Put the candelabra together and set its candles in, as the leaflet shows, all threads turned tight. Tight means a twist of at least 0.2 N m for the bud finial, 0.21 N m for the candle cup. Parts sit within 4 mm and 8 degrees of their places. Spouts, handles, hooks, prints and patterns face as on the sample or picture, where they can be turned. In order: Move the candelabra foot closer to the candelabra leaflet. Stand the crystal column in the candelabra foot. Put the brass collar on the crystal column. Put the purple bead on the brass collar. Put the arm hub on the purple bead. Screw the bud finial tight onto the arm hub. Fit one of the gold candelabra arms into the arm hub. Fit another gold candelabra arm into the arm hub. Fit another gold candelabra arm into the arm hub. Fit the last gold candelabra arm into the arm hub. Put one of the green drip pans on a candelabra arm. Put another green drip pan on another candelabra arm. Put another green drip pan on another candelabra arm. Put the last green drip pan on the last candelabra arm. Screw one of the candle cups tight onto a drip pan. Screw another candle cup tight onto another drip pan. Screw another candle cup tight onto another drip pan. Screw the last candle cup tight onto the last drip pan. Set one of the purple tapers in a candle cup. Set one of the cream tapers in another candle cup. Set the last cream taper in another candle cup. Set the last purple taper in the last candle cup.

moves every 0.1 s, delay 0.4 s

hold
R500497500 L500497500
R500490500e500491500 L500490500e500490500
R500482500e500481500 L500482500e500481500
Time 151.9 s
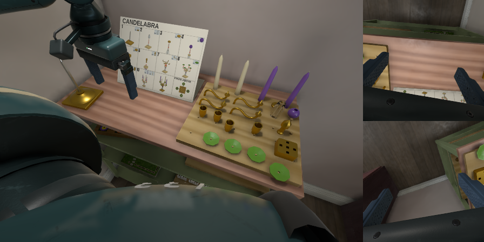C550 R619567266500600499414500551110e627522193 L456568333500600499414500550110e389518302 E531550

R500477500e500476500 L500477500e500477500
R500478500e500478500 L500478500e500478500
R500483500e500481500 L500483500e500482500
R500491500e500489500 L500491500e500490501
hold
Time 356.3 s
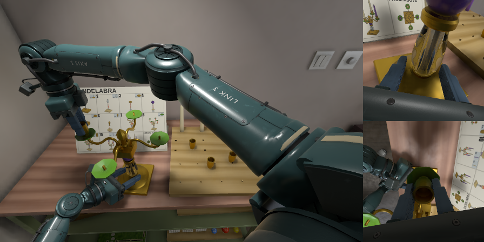C537 R424581343505600500485501599030e494528324 L457630342558532575579501438055e422609225 E465537

R500501501501552500500
R500501501501533500500
hold
hold
hold
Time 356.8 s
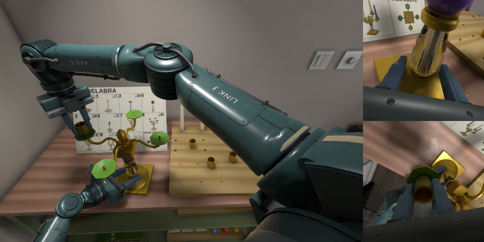C537 R424581343505600499575497566030e494528324 L457630342558532575579501438055e422609225 E465537

R500501501500522500500
R500501501501545500500
R500501501502554500500
R500501500502554500500
R500501500502555500500e502493500
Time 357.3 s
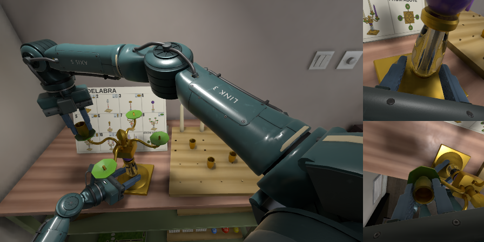C537 R424581343505600499587497548030e494527324 L457630342558532575579501438055e422609225 E465537

R500501501501555500500
R500501501501555500500
R499501501501552500500
R500501500501532500500
R500501500500512500500
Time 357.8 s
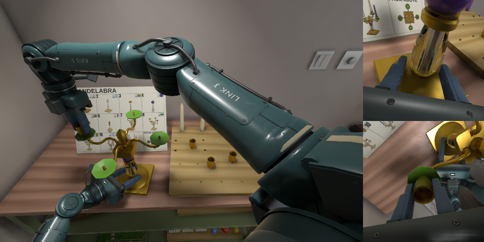C537 R424581343503600499589497454030e495525324 L457630342558532575579501438055e422609225 E465537

R500501501500502500500
hold
R500501500500500500513
hold
hold
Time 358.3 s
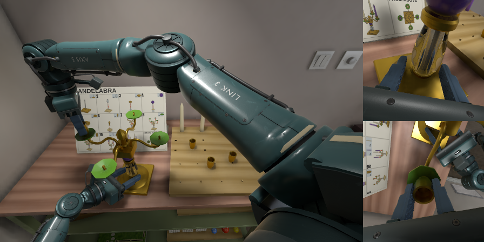C537 R424581343503600499548498412030e495524324 L457630342558532575579501438055e422609225 E465537

hold
R499500501500497500500
R499500501499482500500
R500501500499465500500
R500501500499456501500
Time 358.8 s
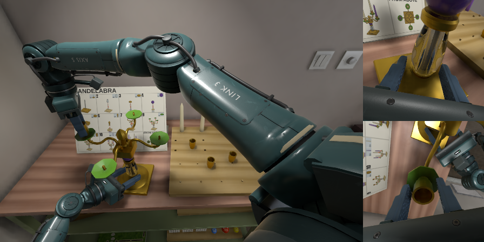C537 R424581343503600499548498412043e495524324 L457630342558532575579501438055e422609225 E465537

R500500501499455501500
R500500501498454500500
R500501501498457500460
R499501500499473500460
R500501501500490500462
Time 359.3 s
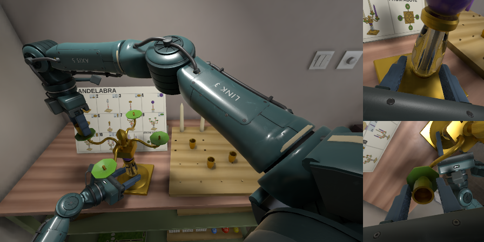C537 R424581343503600499585497447043e495525324 L457630342558532575579501438055e422609225 E465537

hold
R500500501500503500500
R500500501501519500500
R500501500501536500500
R500501500501544500500
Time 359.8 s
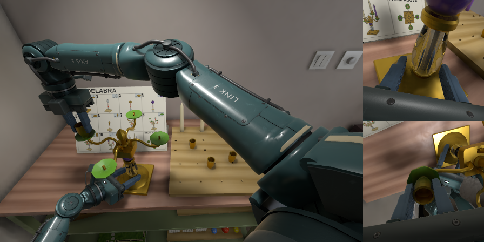C537 R424581343504600498600496493030e494526324 L457630342558532575579501438055e422609225 E465537

R500501500501546500500
R500501499501546499500
R500501498500544499500
R500501497499530499500
hold
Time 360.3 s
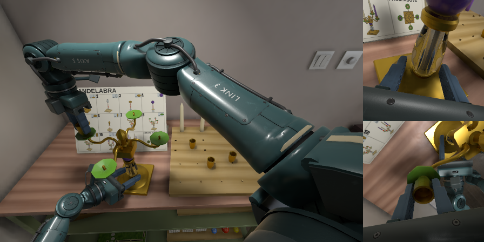C537 R424581343502600499584498446029e495525324 L457630342558532575579501438055e422609225 E465537

R502501498
hold
hold
R501501498499499499500
R499502498500497500512
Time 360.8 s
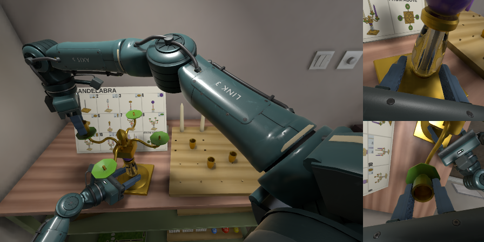C537 R424581344501600501550500413030e496524324 L457630342558532575579501438055e422609225 E465537

hold
hold
hold
R500499500
R502494502
R505487504
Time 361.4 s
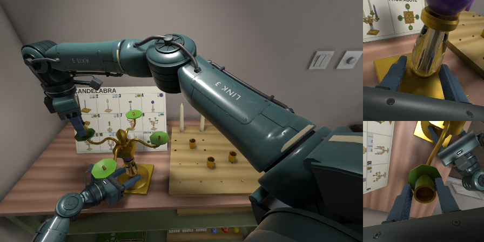C537 R424581343501600501552500415039e495524324 L457630342558532575579501438055e422609225 E465537

R510478506
R515473509500496500505
R526476514500483501500
R538484518499469500500e539485518
R546495520499458500500e545491521
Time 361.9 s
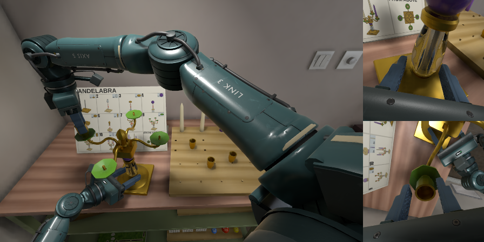C537 R425579344501600501552500414042e496523325 L457630342558532575579501438055e422609225 E465537

R547504519500452500500e547500521
R547511519500449500500
R546513519500448499500
R546516518500448499500
R545519518500448500500
